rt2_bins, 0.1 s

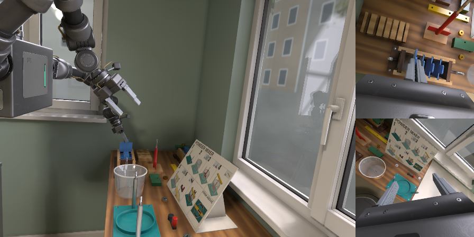R 511 -157 463, 69 16 -70, 65 -58 50, 90. L 475 467 163, 50 6 -86, 12 -99 0, 3. Base. Camera 565 -1027 580, 15 97 -16, 99 -14 10

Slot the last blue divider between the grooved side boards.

0 128 128 128 128 128 128 47 128 128 126 128 128 128 255 128 128 128
